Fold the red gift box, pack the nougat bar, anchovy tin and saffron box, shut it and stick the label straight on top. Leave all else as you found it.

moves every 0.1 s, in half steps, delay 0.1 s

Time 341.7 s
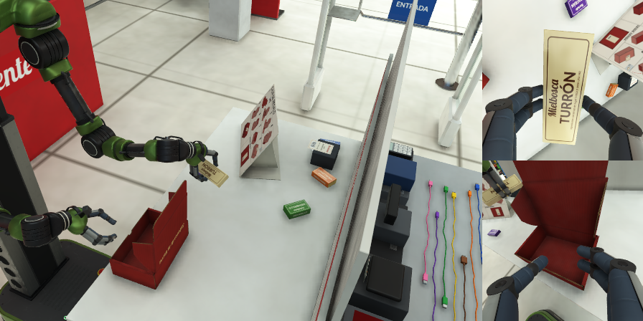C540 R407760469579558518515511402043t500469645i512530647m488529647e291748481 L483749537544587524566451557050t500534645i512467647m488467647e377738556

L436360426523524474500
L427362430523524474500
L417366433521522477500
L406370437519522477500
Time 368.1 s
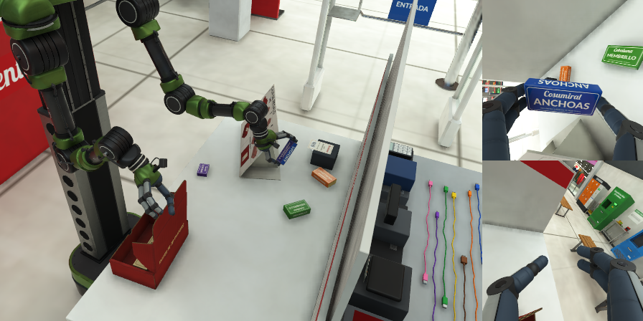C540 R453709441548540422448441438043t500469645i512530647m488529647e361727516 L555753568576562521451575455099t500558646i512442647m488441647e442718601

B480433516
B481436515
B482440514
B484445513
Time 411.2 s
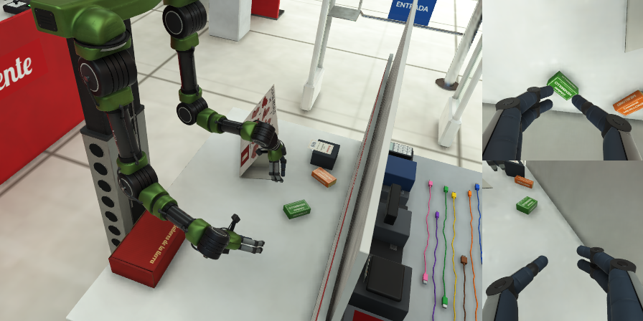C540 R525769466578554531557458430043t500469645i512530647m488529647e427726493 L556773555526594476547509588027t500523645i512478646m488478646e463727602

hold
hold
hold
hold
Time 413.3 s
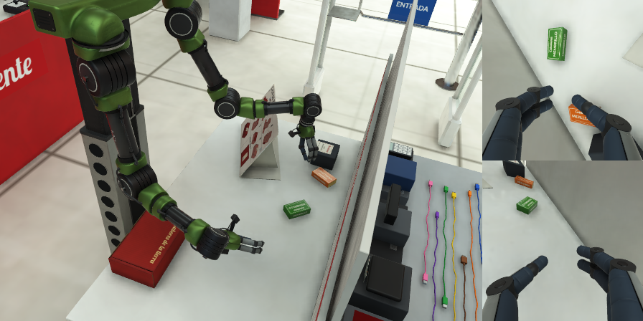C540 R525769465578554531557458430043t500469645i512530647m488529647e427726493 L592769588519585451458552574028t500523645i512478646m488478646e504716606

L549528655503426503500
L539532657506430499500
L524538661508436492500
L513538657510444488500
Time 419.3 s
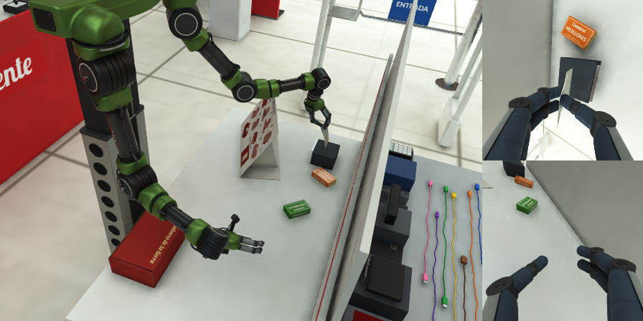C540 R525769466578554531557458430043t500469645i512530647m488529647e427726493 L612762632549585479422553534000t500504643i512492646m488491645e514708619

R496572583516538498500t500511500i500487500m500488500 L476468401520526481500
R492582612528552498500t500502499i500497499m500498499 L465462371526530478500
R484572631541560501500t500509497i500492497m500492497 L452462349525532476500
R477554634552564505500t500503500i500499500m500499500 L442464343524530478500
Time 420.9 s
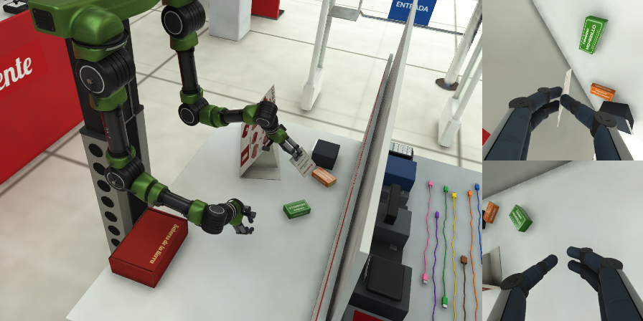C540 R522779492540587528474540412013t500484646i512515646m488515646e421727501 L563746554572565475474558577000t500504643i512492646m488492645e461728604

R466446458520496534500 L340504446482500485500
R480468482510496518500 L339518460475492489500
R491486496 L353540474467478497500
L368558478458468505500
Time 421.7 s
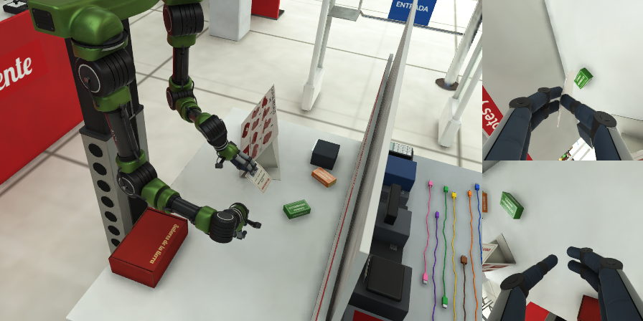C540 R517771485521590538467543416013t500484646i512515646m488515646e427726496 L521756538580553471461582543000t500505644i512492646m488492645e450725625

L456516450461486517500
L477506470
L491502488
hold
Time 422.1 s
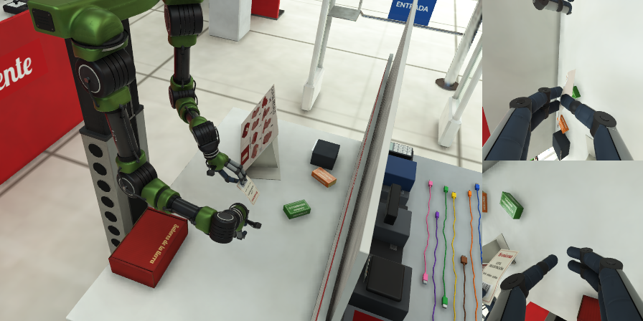C540 R517771485521590538467543416013t500484646i512515646m488515646e427726496 L514759531578553467451585522000t500505644i512492646m488492645e451725625

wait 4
L498500502
hold
hold
L500500502 B499498500
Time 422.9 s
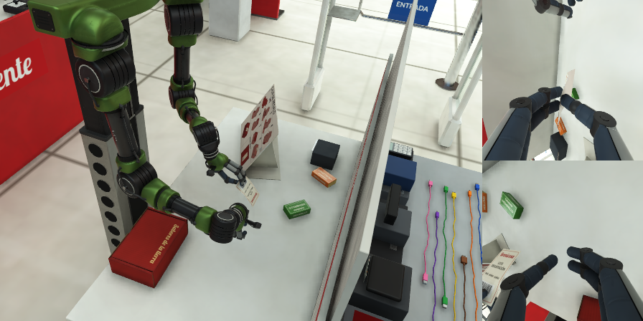C540 R517771485521590538467543416013t500484646i512515646m488515646e427726496 L514759530578554467451584521000t500505644i512492646m488492645e451725625

B494493500
B488486501
B481479502
B476471502
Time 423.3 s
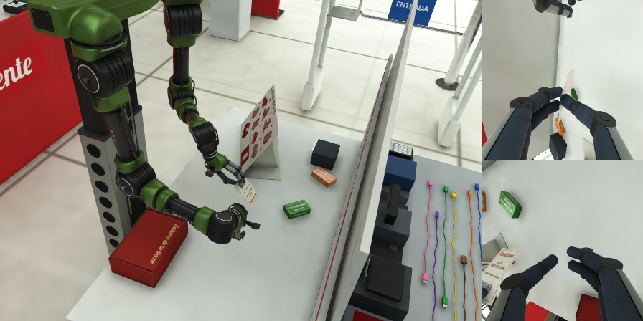C540 R513772483521590538467543416014t500484646i512515646m488515646e421726494 L511759529577554467450584521000t500505644i512492646m488492645e444725623

Lt500495498m500509495 B470464502
B465458502
B461454503
B458450503
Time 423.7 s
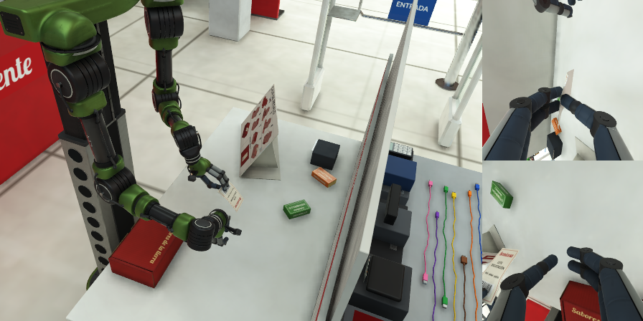C540 R495771474521590538468543416014t500484646i512515646m488515646e402726484 L493759520578554467451584521000t500505644i512492646m488492645e425725613

B456447504
B454445504
B453445504
B453445503
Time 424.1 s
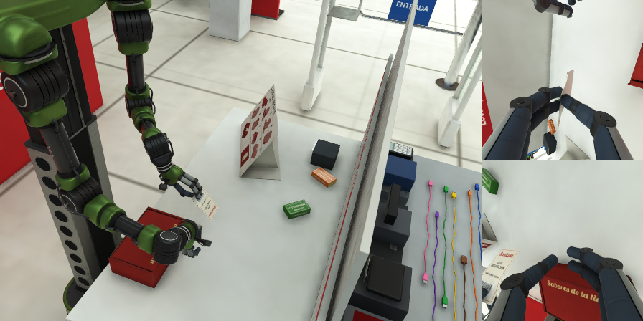C540 R471771462520590539469543416014t500484646i512515646m488515646e377726470 L468759508578554468450584520000t500505644i512492646m488492645e398725600

B455447503
B457449503
B460453503
B464457503
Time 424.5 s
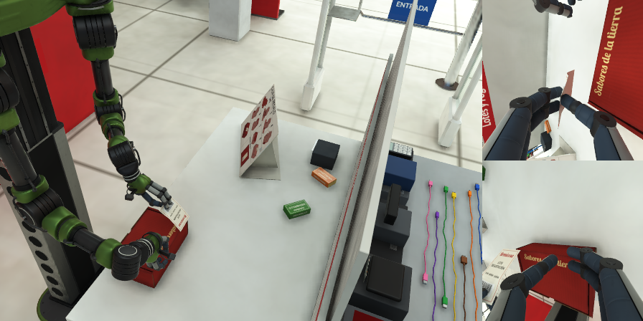C540 R446771449520590539469544415014t500484646i512515646m488515646e353726457 L442759495579554469450584520000t500505644i512492646m488492645e373725587

B469463502
B474469502
B479476502
B485483501
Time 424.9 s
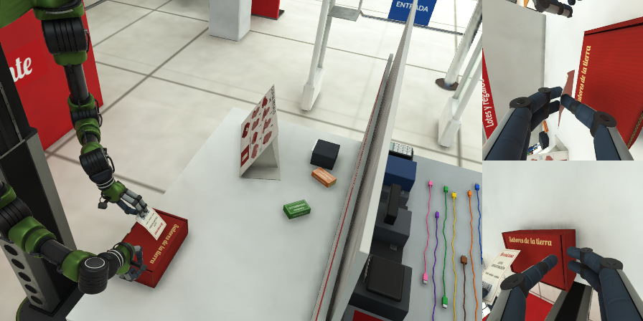C540 R429771441520590539470544415014t500484646i512515646m488515646e338726449 L425759486579553470450584520000t500505644i512492646m488492645e357725579

B492491500
hold
hold
L503500504
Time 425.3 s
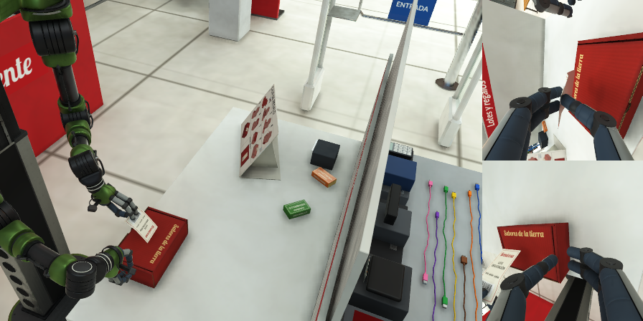C540 R425771439520590539470543415014t500484646i512515646m488515646e336726447 L422759484579553470450584519000t500505644i512492646m488492645e354725577

hold
L494498499500500498500
hold
L496498501
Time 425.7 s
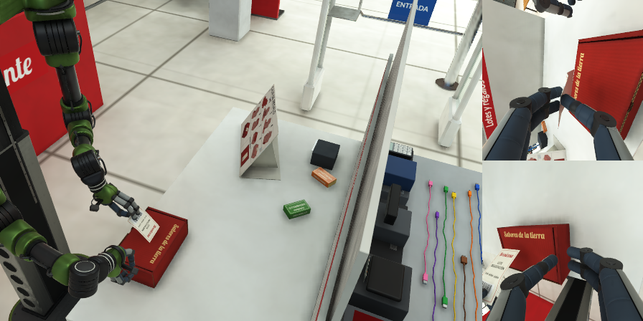C540 R426771439520590539470543415014t500484646i512515646m488515646e336726448 L422759485579553469450585519000t500505644i512492646m488492645e355725578

hold
hold
hold
hold
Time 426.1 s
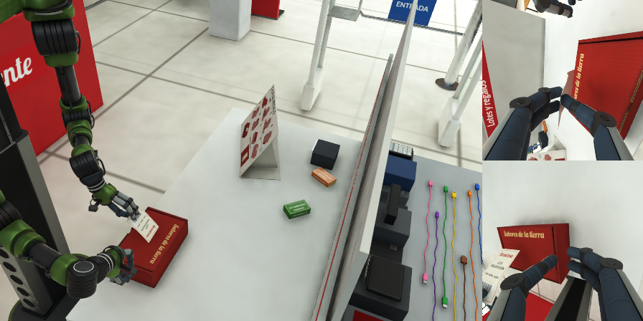C540 R426772439520590539470543415014t500484646i512515646m488515646e336726447 L422759485579553469450585519000t500505644i512492646m488492645e355725578

hold
R516502540 L513522492498502500500i500510495
R535506579 L530546484496504501500
R550510613 L536564483496506501500
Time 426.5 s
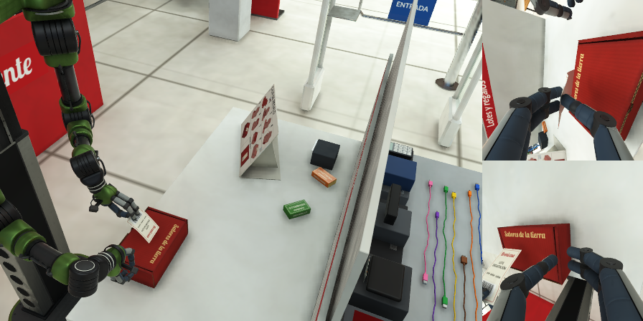C540 R428772443520590539470543415014t500484646i512515646m488515646e336726448 L424762484579553469451585519000t500505644i512492646m488492645e354726577

R556512624 L526568489
R556512626 L506564497499504504500
R554512624 L489558504501502506500
R548522613502502498500 L477554508504500509500
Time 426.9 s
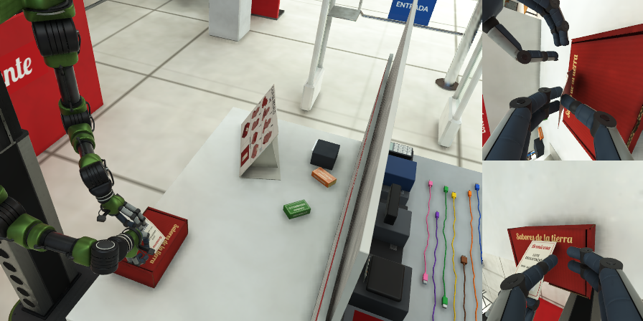C540 R437774463519590539470543415014t500484646i512515646m488515646e338726451 L427772482577554466450584519000t500505644i512492646m488492645e354726575

R539534599 L472552511505500513500
R529548578 L471552509505500517500
R520554561 L475552509508500519500
R511556539 L483538505505500515500
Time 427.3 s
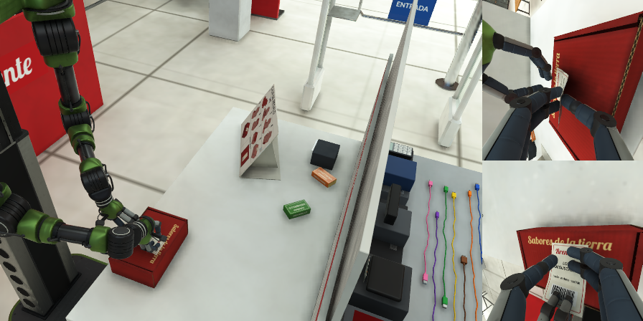C540 R442781477520590539470543415014t500484646i512515646m488515646e341726453 L422781484573561468443579522000t500505644i512492646m488492645e354726575

R504548520 L491522504
R501532508
R498516502
Rm500504502
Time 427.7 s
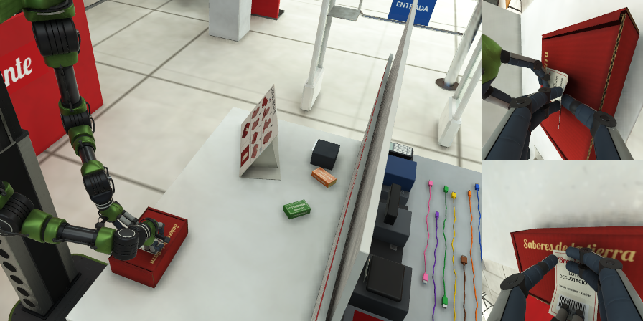C540 R443786479521590539470544415011t500484646i512513645m488511644e343725453 L421784484570564469440577523000t500505644i512492646m488492645e354726574

Ri500503502m500505503
Rm500507503
Rm500508504
Ri500505503m500509504 Lt500497499i500505498m500504498
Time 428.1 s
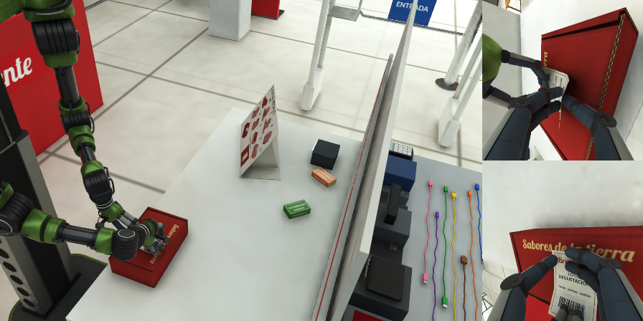C540 R443786479521590539470544415010t500484646i512512645m488510644e343725453 L421784484570564469440577523000t500505644i512492646m488492645e354726574

Rm500510505 Lt500499500i500500501m500500501
Ri500506503m500511505 Lt500502500i500498500m500498500
Ri500507503 Lt500503500i500497500m500497500
Rm500512504 Lt500504499i500496499m500496499
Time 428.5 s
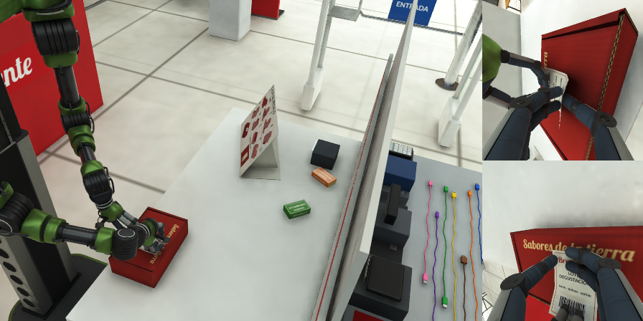C540 R443786479521590539470544415011t500484646i512513646m488511645e343725453 L421784484570564469440577523000t500507644i512491646m488491645e354726574

Rm500513504 Lt500511501i500492500m500491501
Ri500508503 Lt500516501i500490500m500489501
Rm500514505 Lt500517501m500492502
Rm500515505 Lt500514500i500494500
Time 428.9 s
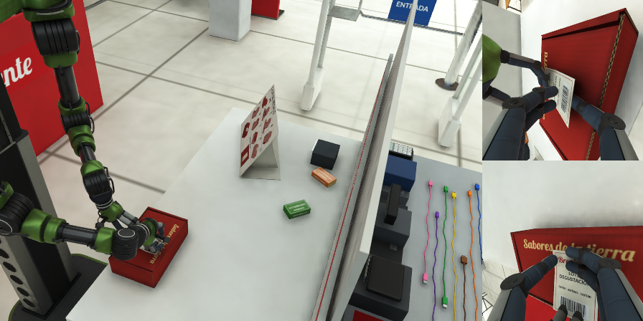C540 R443786479521590539470544415011t500484646i512513646m488511646e343725453 L421784484570564469440577523022t500521645i512482646m488481646e354726574

Ri500509503m500516505
Lt500508500
Rm500517505 Lt500507501
Ri500509503m500517505 Lt500506501
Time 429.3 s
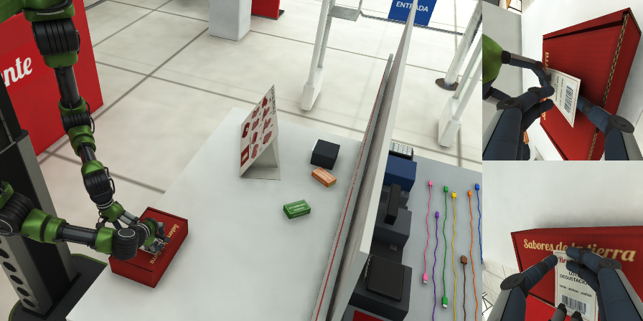C540 R443785479521590539470544415012t500484646i512514646m488512646e343725453 L422783484570564469440577522028t500524644i512479646m488479647e355726574

Ri500510503m500518505
L493500503t500505502
Rm500519505 L487498506t500504502
Rm500519505 L478498510
Rm500520505 L468498514t500503501
L457496518
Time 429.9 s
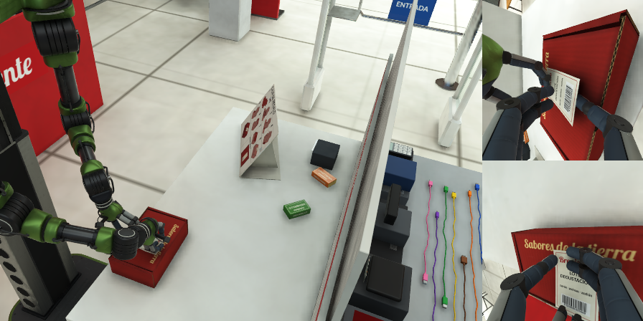C540 R443785479520590539470544415012t500484646i512515647m488513646e343725453 L421783484571564469440577522028t500524646i512479646m488479647e354726576

Ri500508502m500520505 L453496519t500503501
Rm500521505 L453492523t500501501
Ri500508502 L455488533t500499500
R496504501 L453476552t500499500
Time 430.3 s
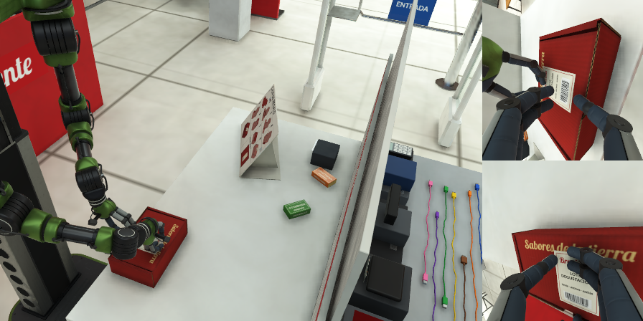C540 R443785479521590539470544415013t500484646i512515647m488514646e343725453 L413782488570564469440577523029t500525646i512479646m488479647e354724582

R492486501m500521505 L450462572t500497499
R479474506 L450450591
R460470514i500505501 L448442601t500498499
R437474522i500497499m500513502 L455450588
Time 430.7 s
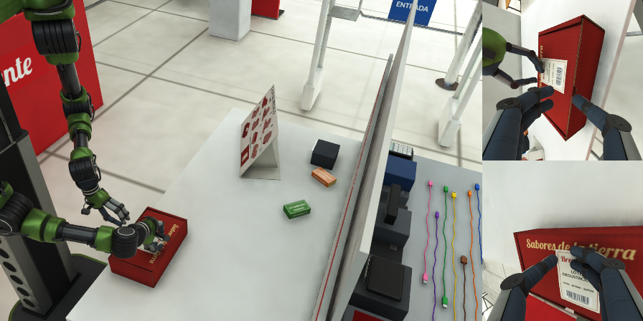C540 R442783480520590539470544415022t500484646i512522649m488525650e340726453 L406777499570564469440577523027t500523646i512479646m488479647e351719596

R418482530i500494498m500504500 L468466557
R418496530i500493498m500489497
R437512522m500484497
R462528513m500485497 L498500500502500500500
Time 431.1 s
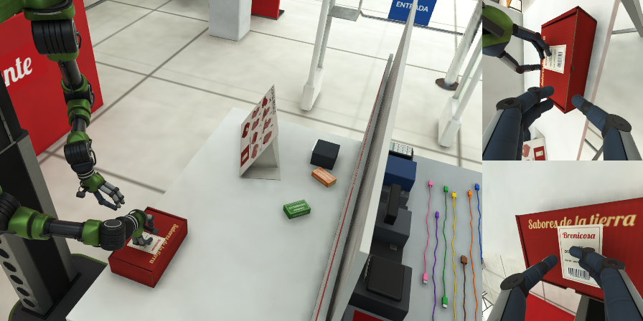C540 R431781484521590539470544415021t500484646i512517647m488528649e328728455 L401771508570564469440577523026t500522645i512479646m488479647e350715604

R481538506m500491498
R491536504
R494524501m500498499 L500500500
R496512501
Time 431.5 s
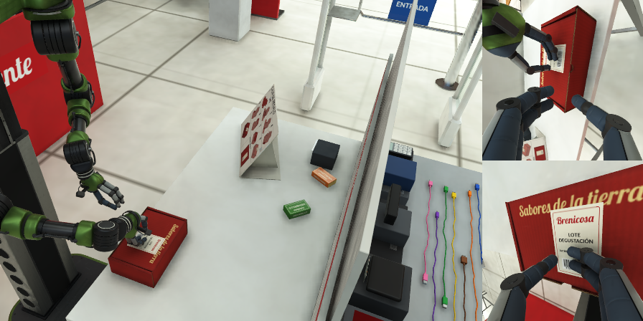C540 R428786485521590539470544415013t500484646i512515646m488514646e326728455 L401771508570564469440577523026t500522645i512479646m488479647e350715604

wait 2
Rm500503502
Ri500503502m500504503
Rm500505503
R496500503t500496500i500508502m500510503 L498498502t500504500i500496500m500495500
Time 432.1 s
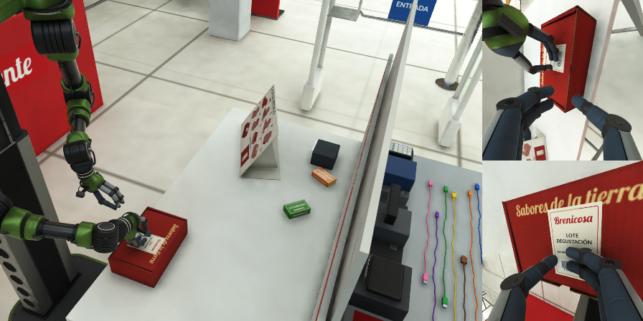C540 R427786485521590539470544415011t500484646i512513646m488512646e326728455 L401771508570564469440577523026t500522645i512479646m488479647e350715604

R496474503t500488500i500518502m500521502 L494486511t500513500i500487500m500487500
R491444498t500480500i500524501m500533501 L490474522t500521500i500479500m500479500
R475422476t500476499i500533499m500534499 L485464529m500482500
R454418452i500521499 L484458532
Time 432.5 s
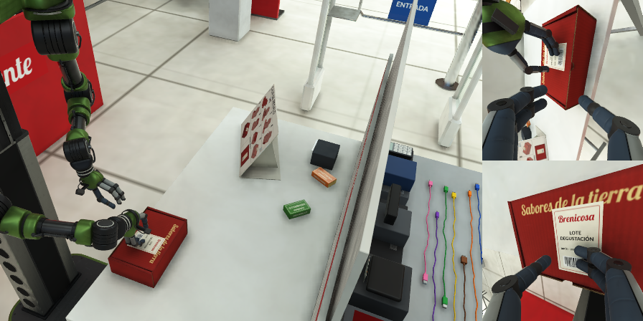C540 R427780485521590539470544415053t500466646i512535648m488539647e324728455 L400768511570564469440576523060t500540645i512462647m488462647e350713607

R434422431i500509499m500506499 L482458534i500495500
R422430419t500496500m500498500 L484458532
R417432414i500498500 L488470523
R414434410m500497500
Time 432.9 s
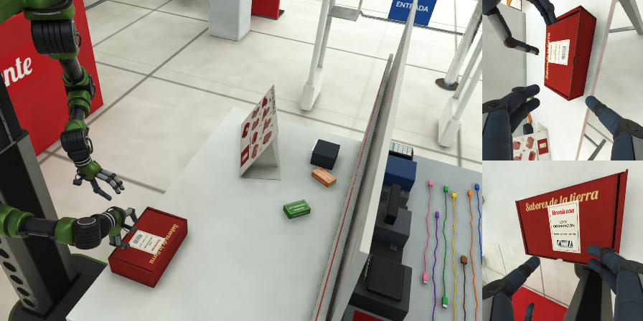C540 R416768473521590539470544416071t500456645i512544647m488545646e315727457 L398762516570564469440576523069t500544645i512458647m488458647e350710613

R414434408 L497494505
R417438414i500499500m500499500
R439454436
R465474464
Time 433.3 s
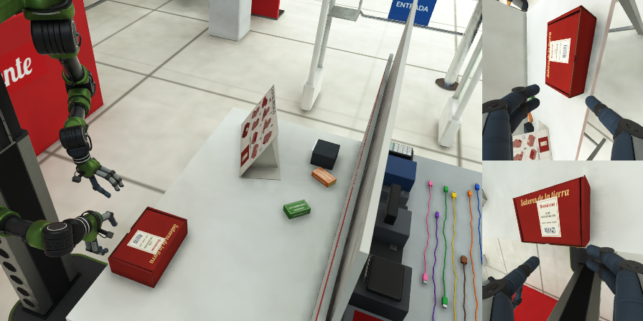C540 R403758460521589539470544416070t500456645i512543647m488543646e310727462 L397761516570564469440577523069t500544645i512458647m488458647e350709613

hold
hold
hold
hold
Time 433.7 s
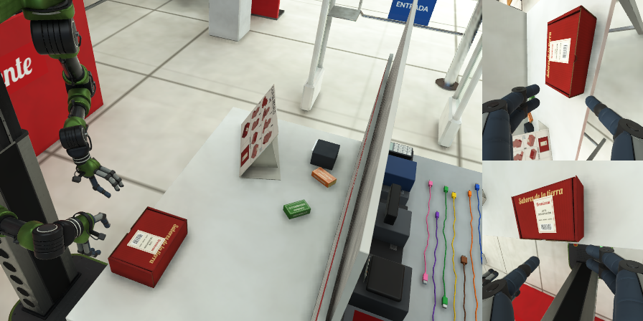C540 R402757458520590539470544415070t500456645i512543647m488543646e310727463 L397761516570564469440577523069t500544645i512458647m488458647e350709613

hold
hold
R499500496 L498500498
hold
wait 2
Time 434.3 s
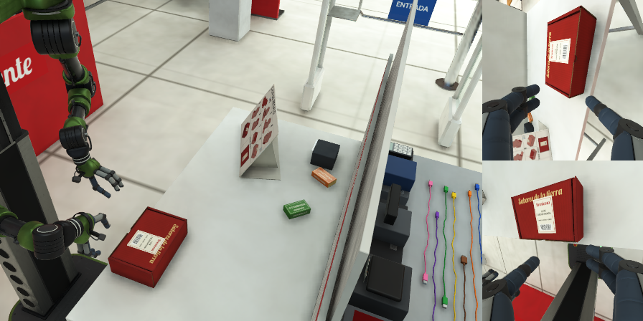C540 R402757457520590539470544415070t500456645i512543647m488543646e310727462 L397761516570564469440577523069t500544645i512458647m488458647e351709613

hold
R498500500
hold
hold
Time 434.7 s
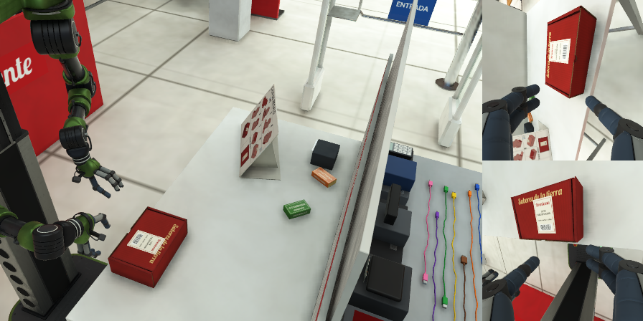C540 R402757457520590539470544415070t500456645i512543647m488543646e310727462 L397761516570564469440577523069t500544645i512458647m488458647e351709613

hold
hold
hold
hold
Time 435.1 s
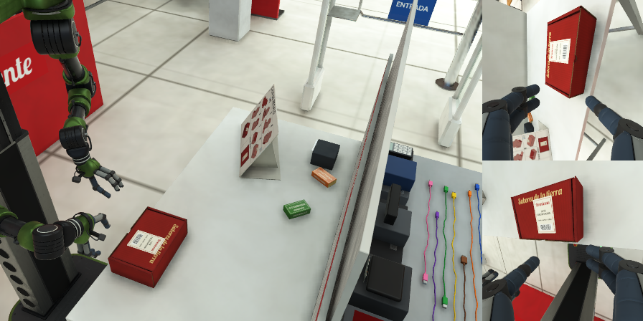C540 R402757457520590539470544415070t500456645i512543647m488543646e310727462 L397761516570564469440577523069t500544645i512458647m488458647e351709613

done
